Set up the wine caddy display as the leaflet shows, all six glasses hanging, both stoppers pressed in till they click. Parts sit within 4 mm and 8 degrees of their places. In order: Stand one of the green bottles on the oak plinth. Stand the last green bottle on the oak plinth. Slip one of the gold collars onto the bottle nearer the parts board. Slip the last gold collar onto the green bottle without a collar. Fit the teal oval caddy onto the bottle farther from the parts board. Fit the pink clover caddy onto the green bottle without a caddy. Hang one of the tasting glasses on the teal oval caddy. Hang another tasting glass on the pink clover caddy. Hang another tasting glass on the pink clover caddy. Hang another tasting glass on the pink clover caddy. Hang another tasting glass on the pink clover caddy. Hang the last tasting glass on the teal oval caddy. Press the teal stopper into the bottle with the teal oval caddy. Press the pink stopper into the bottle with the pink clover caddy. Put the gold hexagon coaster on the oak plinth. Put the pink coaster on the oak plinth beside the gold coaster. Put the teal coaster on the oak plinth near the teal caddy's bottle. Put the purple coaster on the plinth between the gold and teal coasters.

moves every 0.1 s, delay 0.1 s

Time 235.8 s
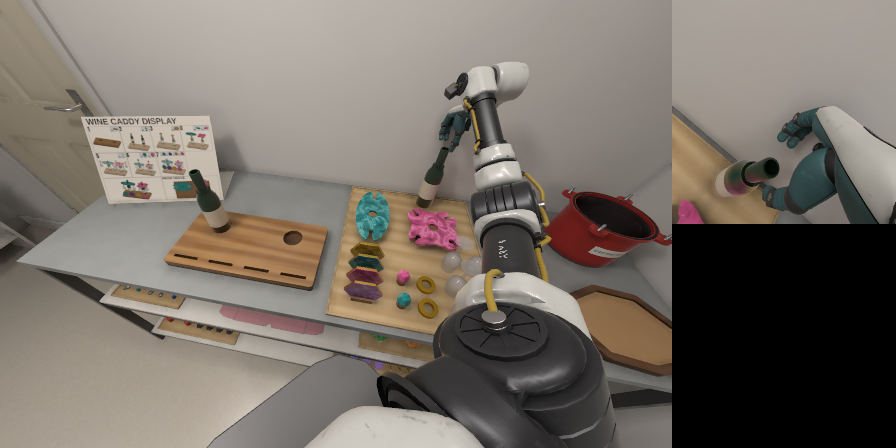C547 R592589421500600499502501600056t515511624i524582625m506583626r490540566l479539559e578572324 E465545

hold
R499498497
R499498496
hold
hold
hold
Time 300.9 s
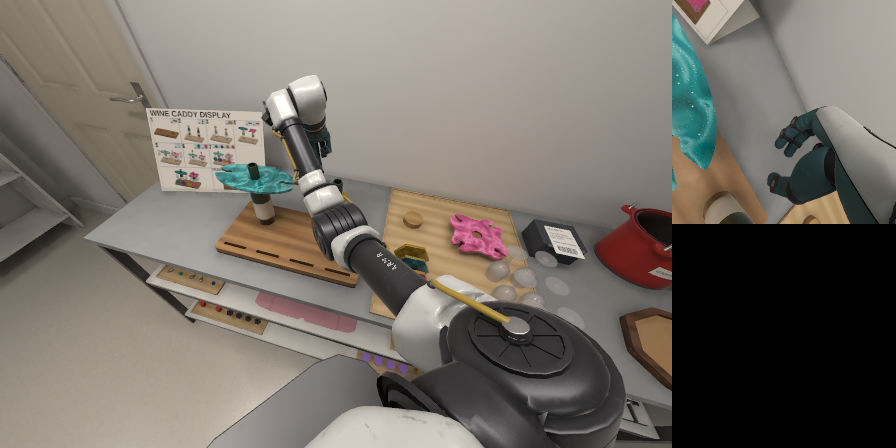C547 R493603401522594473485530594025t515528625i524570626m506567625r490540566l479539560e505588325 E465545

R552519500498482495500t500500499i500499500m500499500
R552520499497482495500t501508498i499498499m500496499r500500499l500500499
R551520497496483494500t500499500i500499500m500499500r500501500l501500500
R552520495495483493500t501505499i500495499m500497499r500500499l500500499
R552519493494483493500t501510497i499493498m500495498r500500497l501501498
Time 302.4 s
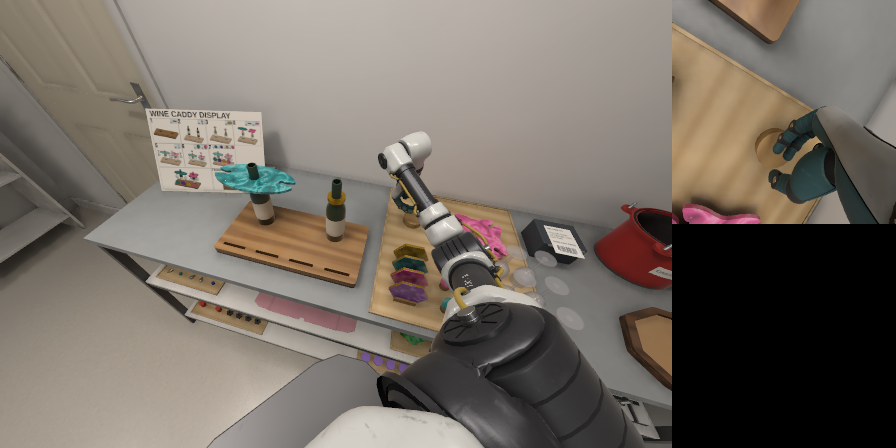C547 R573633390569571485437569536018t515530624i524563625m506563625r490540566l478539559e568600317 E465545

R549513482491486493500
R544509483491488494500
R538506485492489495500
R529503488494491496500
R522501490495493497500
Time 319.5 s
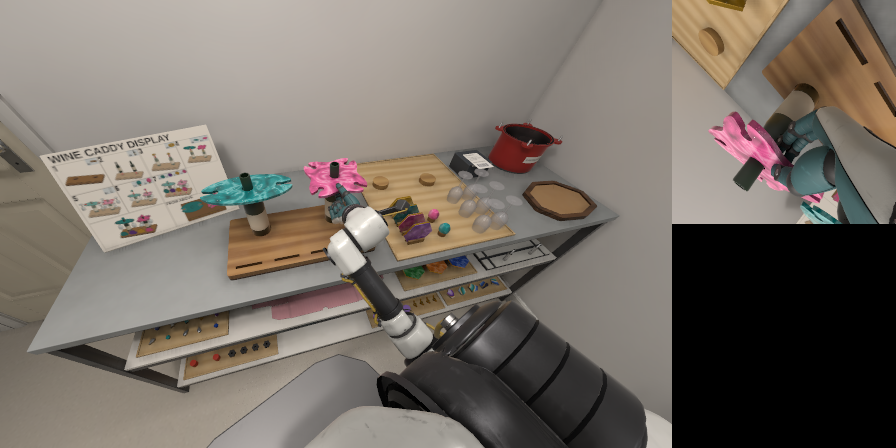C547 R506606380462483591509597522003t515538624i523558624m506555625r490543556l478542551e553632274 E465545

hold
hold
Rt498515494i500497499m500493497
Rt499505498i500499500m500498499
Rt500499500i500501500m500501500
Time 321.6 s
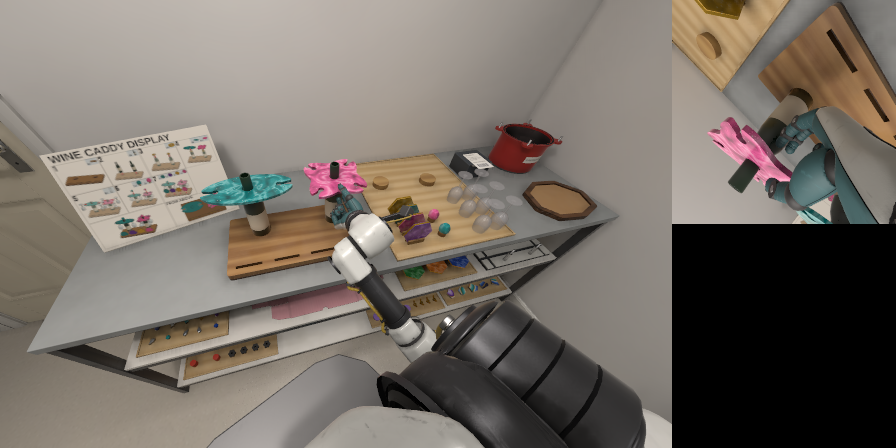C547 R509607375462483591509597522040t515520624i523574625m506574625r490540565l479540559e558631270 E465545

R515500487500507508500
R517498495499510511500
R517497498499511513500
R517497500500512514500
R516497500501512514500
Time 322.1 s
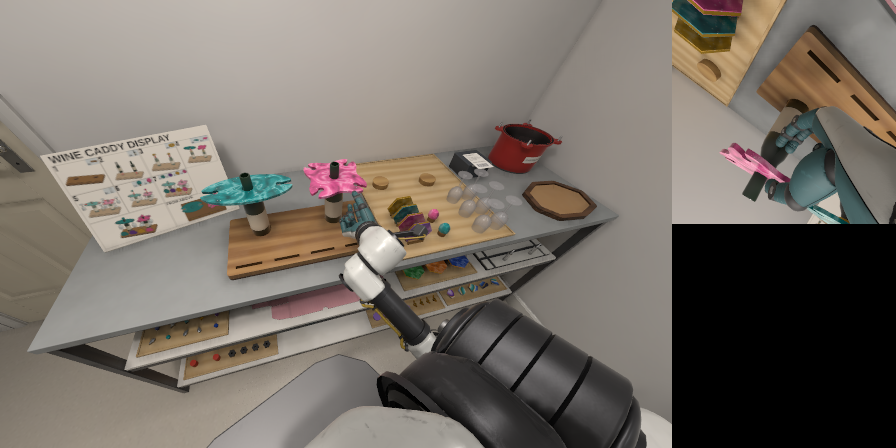C547 R517607369476480595498598520040t515519624i523575625m506575625r490540566l479540559e568628265 E465545

R516498502501512514500
R516498503502512513500
R516499505502513512500
R516498506503513511500
R517498507504513511500
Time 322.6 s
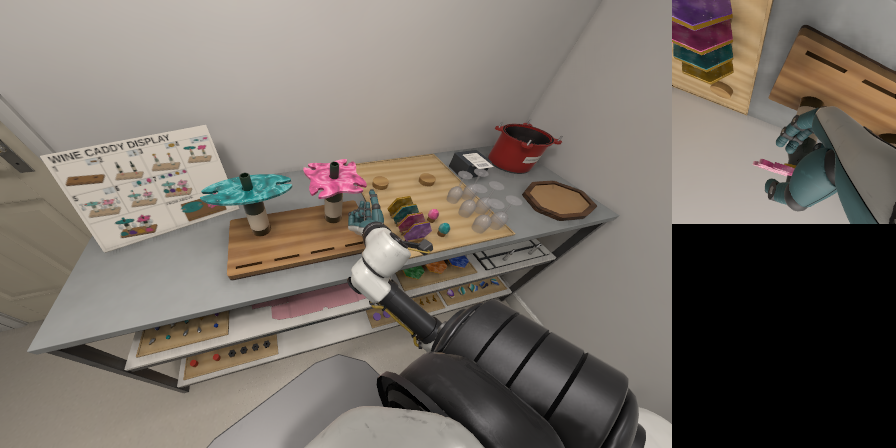C547 R528606371504475597479594526040t515519624i523575625m506575625r490540566l479540559e576624266 E465545

R518498508505514512500
R519499509506515512500
R518498509507514511500
R517497508508514511500
R516497508508513510500
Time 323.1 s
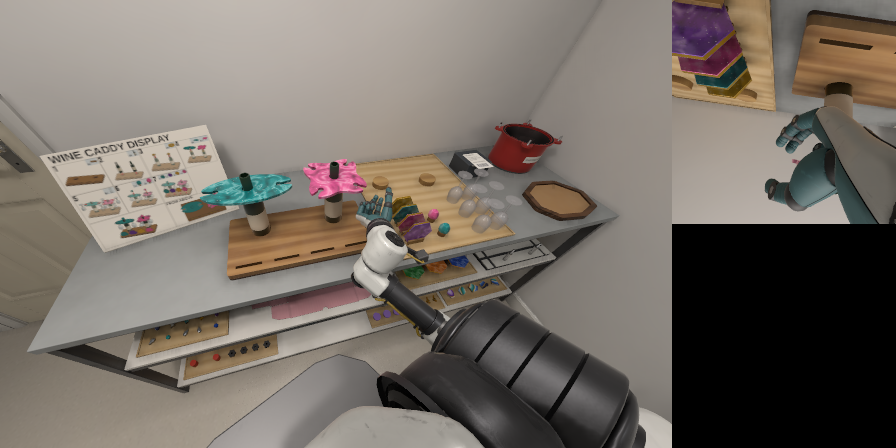C547 R538606375529470591470587539041t515519624i523575625m506575625r490540566l479540559e578623269 E465545

R516498508508513510500
R517498509508513511500
R516499510508512512500
R515499510508511511500
R514500509507511511500
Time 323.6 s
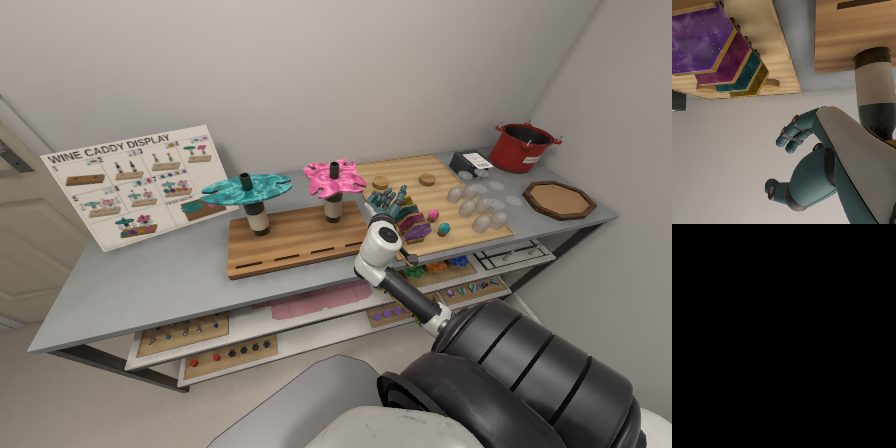C547 R548605379554466577465574558041t515519624i523575625m506575625r490540566l479540559e577622274 E465545

R514500509507511511500
R514500510507511512500
R515500510507511513500
R515499511507511513500
R516500511507512514500
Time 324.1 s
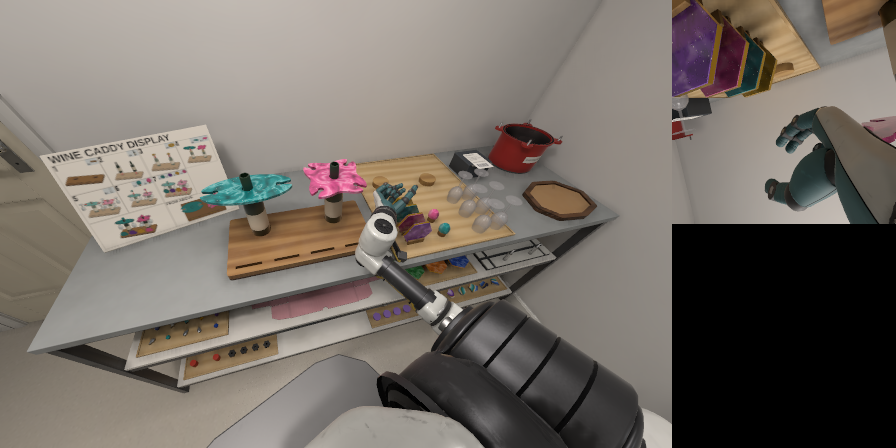C547 R556606383574471560464558573041t515519624i523575625m506575625r490540566l479540559e575622280 E465545

R516500511508512514500
R516500510508512514500
R516499510508512514500
R516499510508513515500
R512499507506510512500
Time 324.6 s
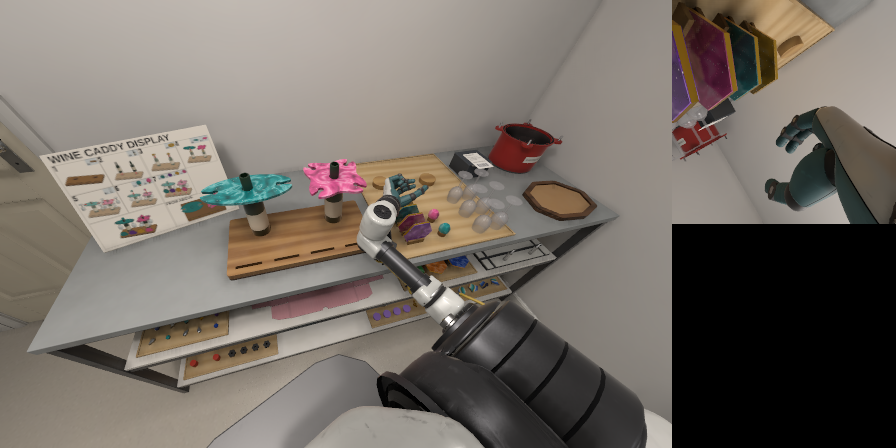C547 R566607388590484540469539587041t515519624i523575625m506575625r490540566l479540559e572620287 E465545

R506499503503505506500
hold
hold
R499498498500500500500
R500498499501501501500
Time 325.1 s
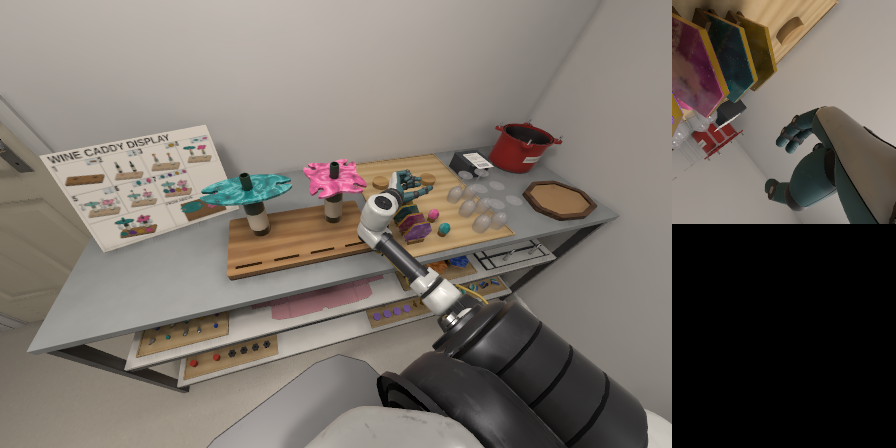C547 R569608390595492531473531591041t515519624i523575625m506575625r490540566l479540559e571619291 E465545

R505499503503505505500
R511499506506509510500
R515498508508512514500
R515498507508513514500
R514498507508513514500
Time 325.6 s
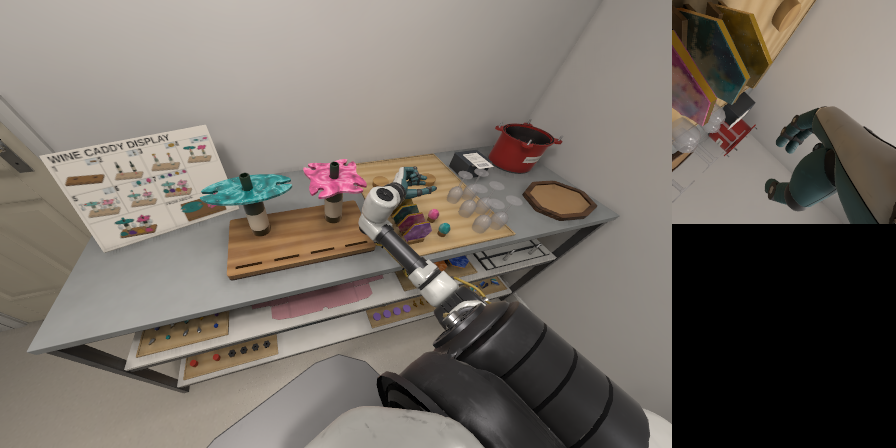C547 R574608392598504518482520596041t515519624i523575625m506575625r490540566l479540559e570618295 E465545

R514499506508513514500
R514498506509513514500
R514498506509513513500
R514498506509513513500
R514499505508513513500
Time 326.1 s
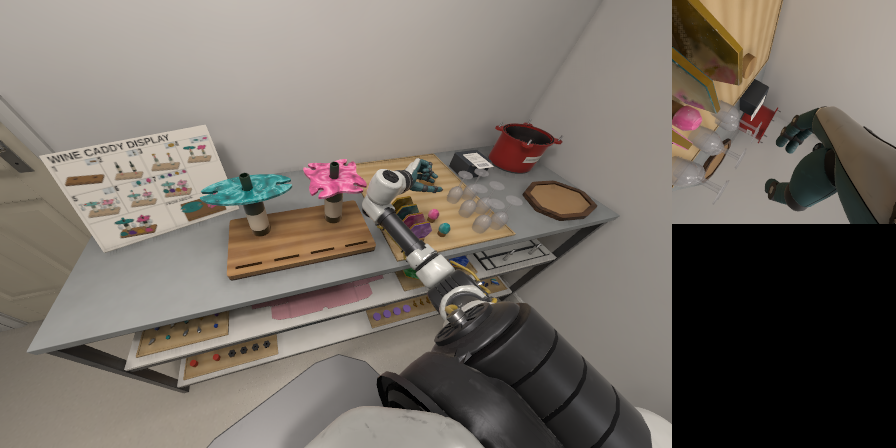C547 R582610395596528496504502600041t515519624i523575625m506575625r490540566l479540559e567613304 E465545

R514498505508513512500
R514498505508512512500
R515498505509512511500
R515498505509512511500
R516499506509512512500
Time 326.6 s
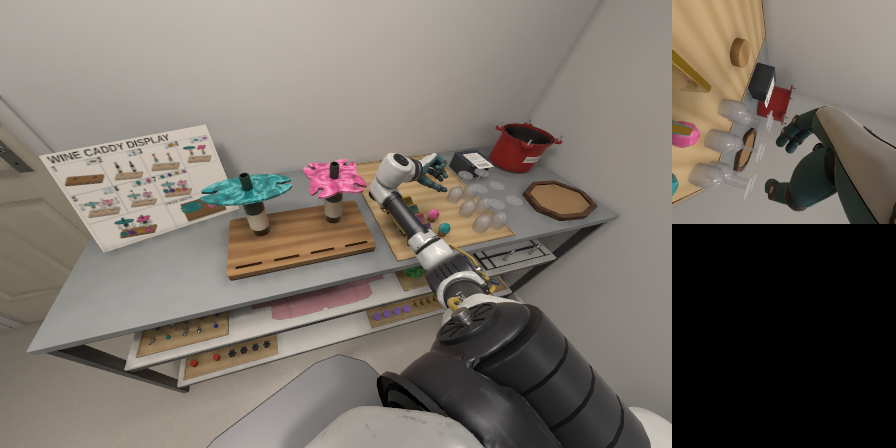C547 R589611397586548482526491596041t515519624i523575625m506575625r490540566l479540559e566608310 E465545

R518498506509513513500
R519499506509513513500
R520499506509513513500
R521499506509512514500
R522499506510512514500
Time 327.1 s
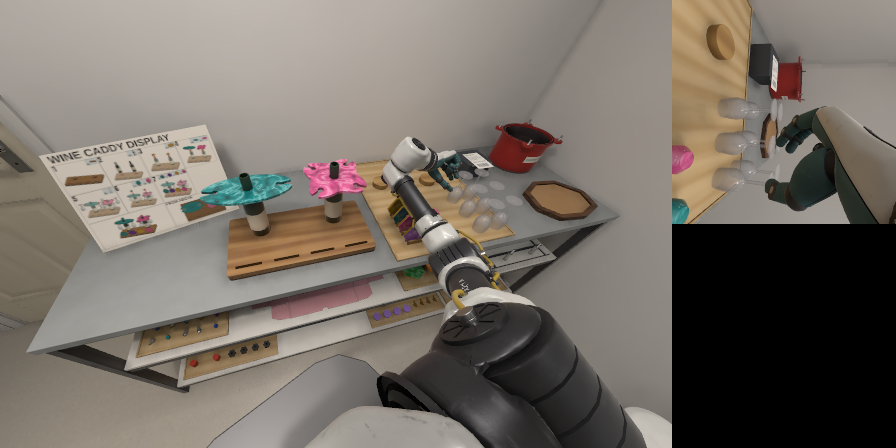C547 R598612401567569473549485586041t515519624i523575625m506575625r490540566l479540559e568601316 E465545

R524499506510512513500
R525499506510512514500
R526499505510511514500
R526499505510510514500
R526499504511510514500
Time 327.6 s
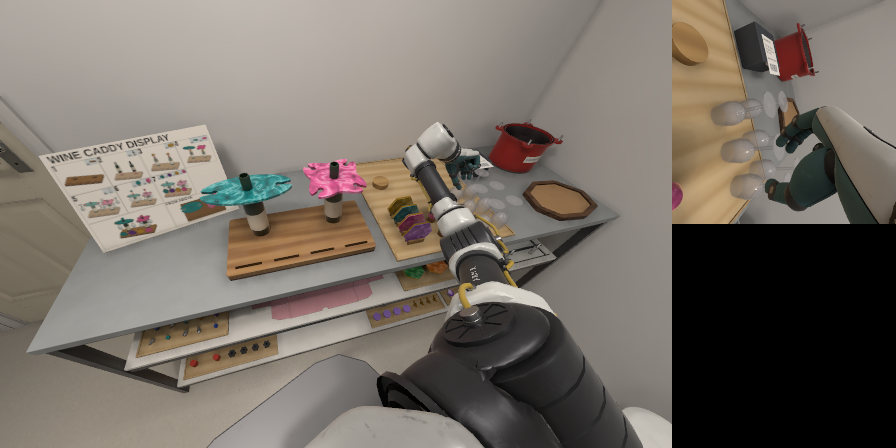C547 R609614404545586475567486573041t515519624i523575625m506575625r490540566l479540559e571594319 E465545

R525498504511510514500
R525497502511511513500
R523496501511511513500
R522495500511511513500
R521494500510510512500
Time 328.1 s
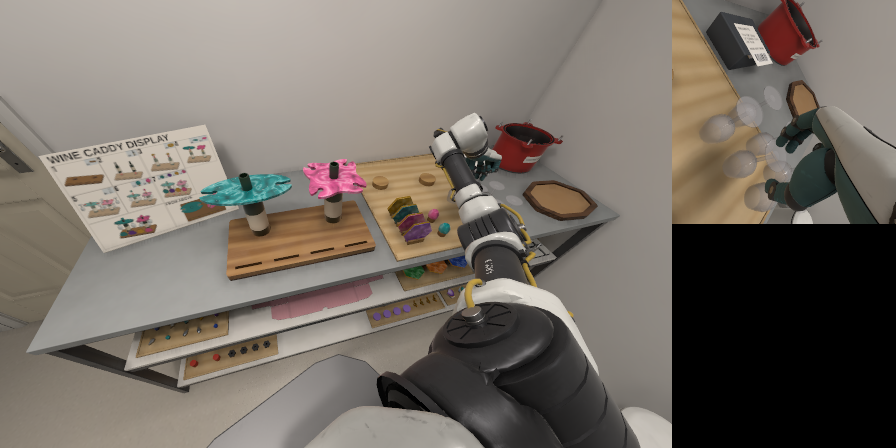C547 R621614407517598488583492555041t515519624i523575625m506575625r490540566l479540559e579584320 E465545

R518494499509509511500
R515495498508508509500
R512495497507507507500
R509496497505506505500
R505496497503504503500
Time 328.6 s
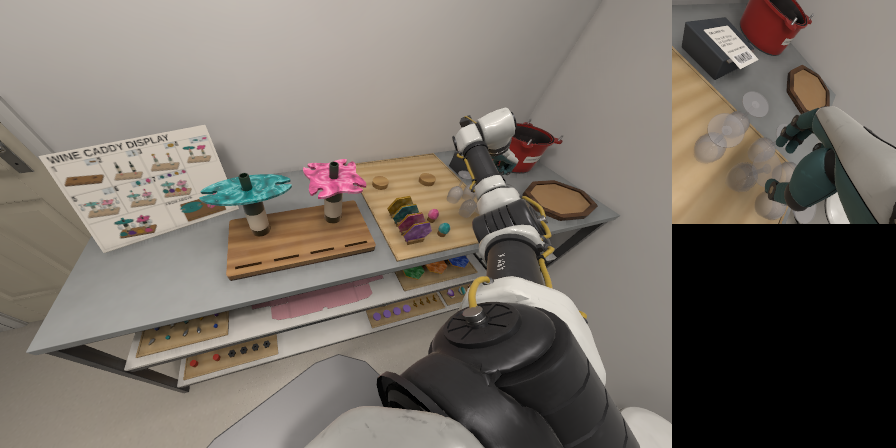C547 R628612407502600498590499543041t515519624i523575625m506575625r490540566l479540559e582579319 E465545

hold
hold
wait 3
R498499496
R498499495
hold
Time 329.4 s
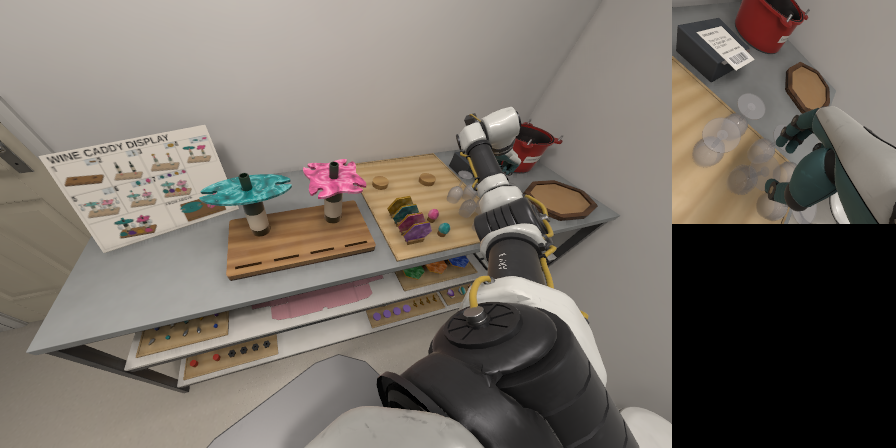C547 R628612407500600500591500541041t515519624i523575625m506575625r490540566l479540559e583578319 E465545

hold
hold
R500506496500499501500
R502515496
R502518496
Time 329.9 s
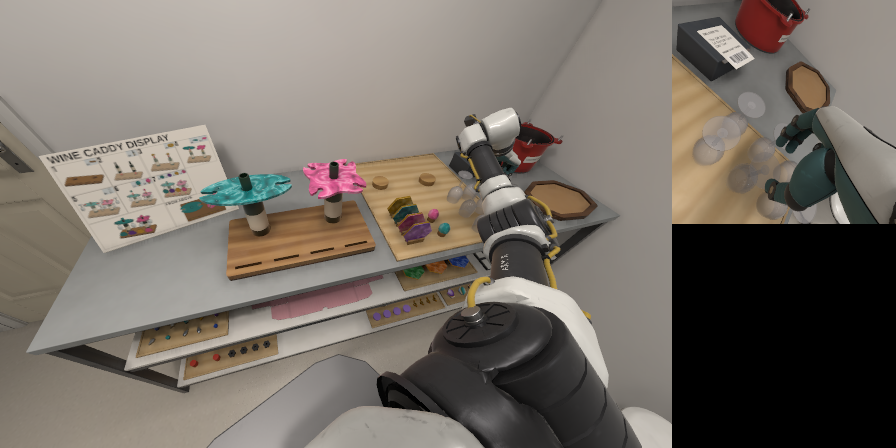C547 R628613407500600500591500541041t515519624i523575625m506575625r490540566l479540559e584578318 E465545

R500515496
R499508497
hold
hold
Rt500505500i500495500m500495500
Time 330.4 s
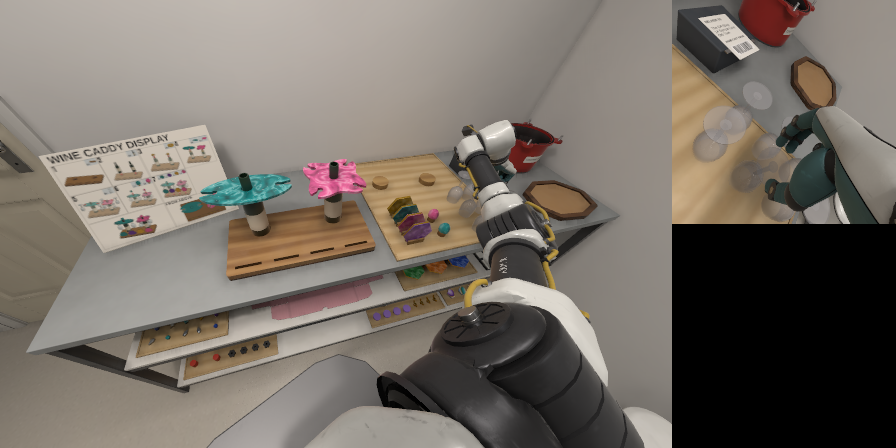C547 R629620407500600500591501542041t515519624i523575625m506575625r490540566l479540559e584580317 E465545

Ri500490500m500490500
Rt500505500i500496500m500496500
Rt500501500i500495500m500499500
Rt500503500i500499500m500499500
Rt501507499i500497500m500496499r500500498l500500499
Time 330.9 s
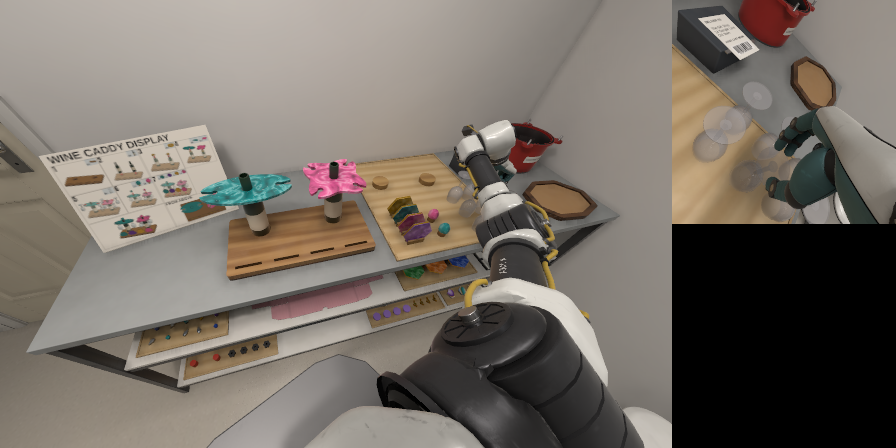C547 R629620407500600500591500542033t515522624i524569625m506570625r490540566l479540559e584581317 E465545

Rt501510498i500496499m500494498r500500497l501500497
hold
Rr500500497
Rr500500497l500500498
Rl500500498
Rr500500497l500500498
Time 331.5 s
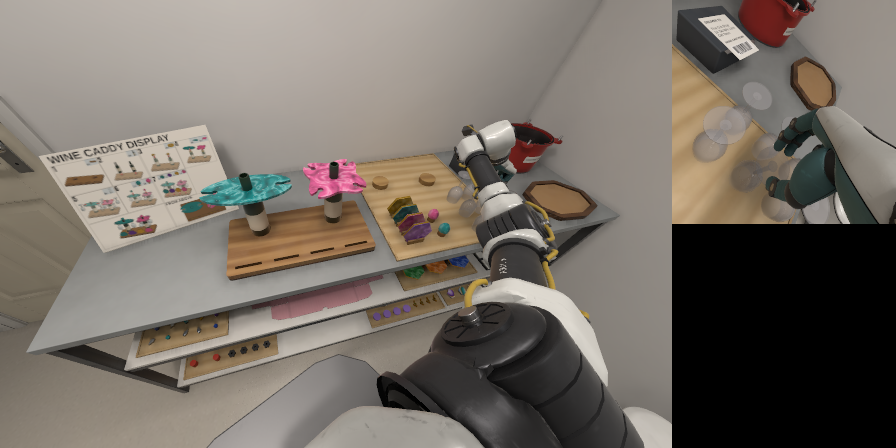C547 R629620407500600500591500542032t515522624i524568625m506570625r490540561l479540556e584581317 E465545

R497494497l500501498
R494486498500499500500r500501497l500501498
R486477500500497500500
R472473502500494500500l500501498
R459473504500491500500r499501499
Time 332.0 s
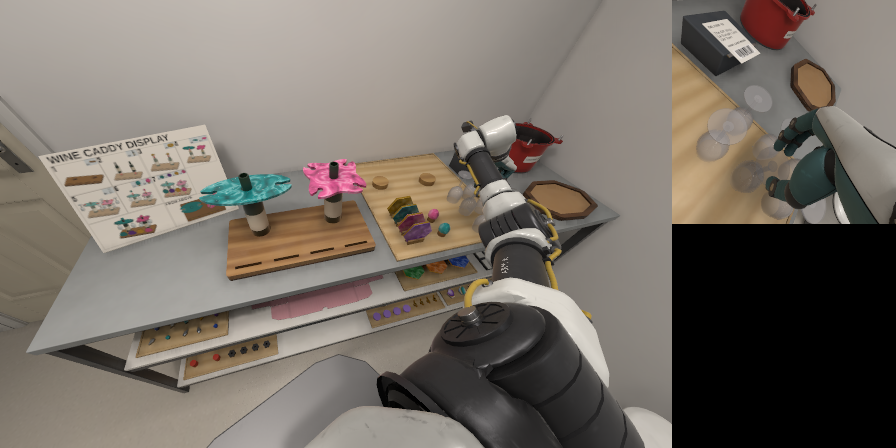C547 R627616407499600500590501543032t515522624i524568625m506570625r490541558l479541553e585579317 E465545

R449476506500489500500
R444479508500487500500
R442481509500487500500r500501499
R442483510500487500500
R442484510500486500500
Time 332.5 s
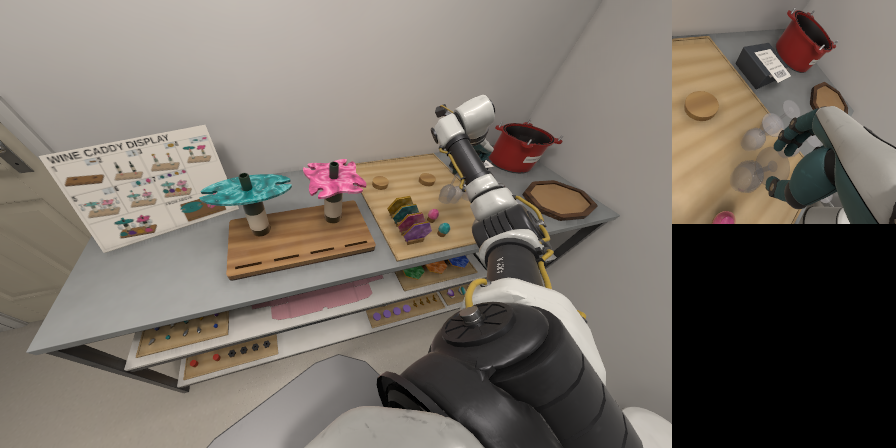C547 R603605412500600500580500559032t515522624i524567625m506570625r490542557l478541551e581582319 E465545

R441485510500485500500
R442486510500484500500
R441488510500483501500
R441489511500482501500
R441490511500482500500
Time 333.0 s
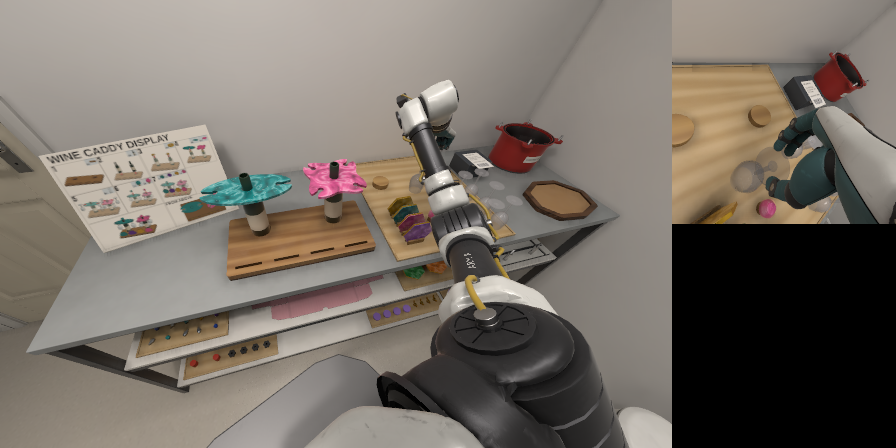C547 R571598418500600500560500580032t515522624i524567625m506570625r490542556l478541551e559588328 E465545

R441491511501481500500
R441492511501480500500
R442493511500479500500
R442493509500480500500
R440494507500480500500
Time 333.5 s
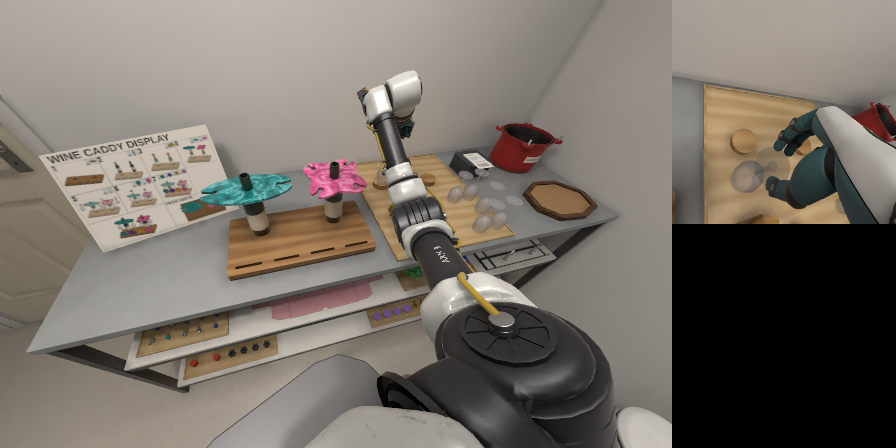C547 R545595424500600500533500594032t515522624i524568625m506570625r490542556l478541551e543587332 E465545

R440494504501481500500
R440495501501481501500
R440495498501482501500
R441495495500483500500
R441495492500484500500
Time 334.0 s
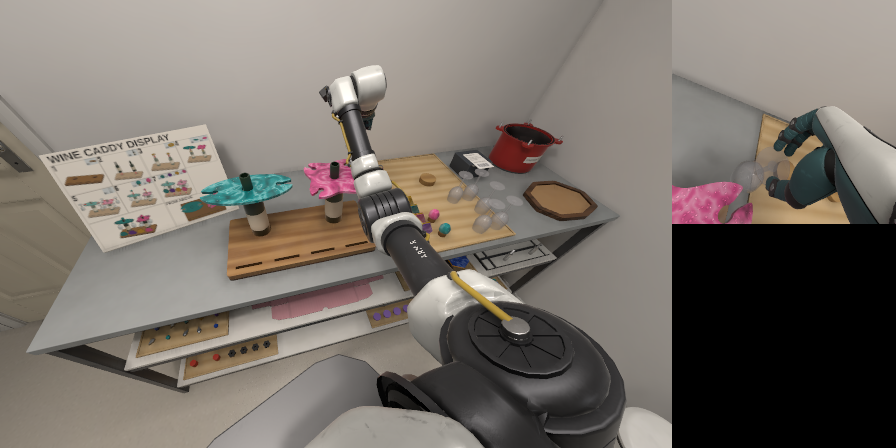C547 R515594427500600500500500600032t515522624i524568625m506570625r490542556l478541551e525584333 E465545

R441496490500484500500
R441497488500485501500
R441496486500485501500
R442496484501486500500
R442496483501487500500
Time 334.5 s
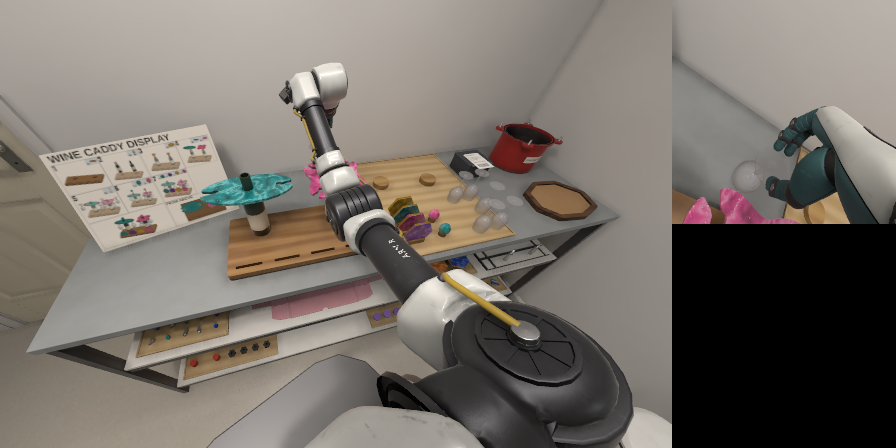C547 R486593423500600500473500596032t515522624i524568625m506570625r490542556l478541551e510580331 E465545

R442497481500487500500
R443497480500487501500
R443497478500486501500
R444498477500486500500
R444497475500484500500
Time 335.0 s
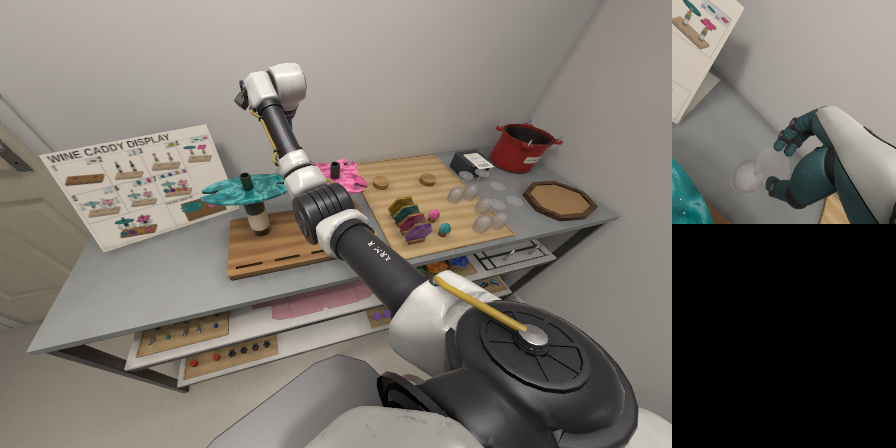C547 R455592414500600500450500586032t515522624i524568625m506570625r490542556l478541551e493574325 E465545

R445498473501484500500
R446498471501483501500
R447499468500482501500
R452498467500480500500
R457500466500480500500
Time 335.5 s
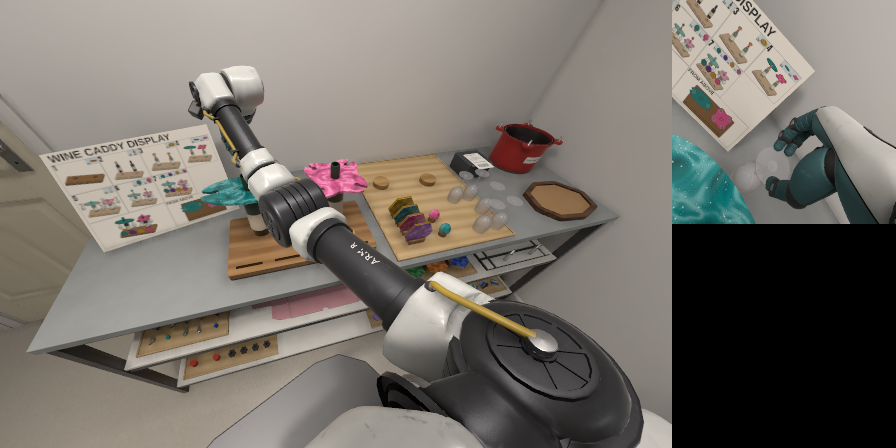C547 R430592402500600500429500570032t515522624i524568625m506570625r490542556l478541551e484569320 E465545

R463500466500481501500
R470500467500482501500
R477500470500484500500
R481501472500485500500
R484501474500486500500
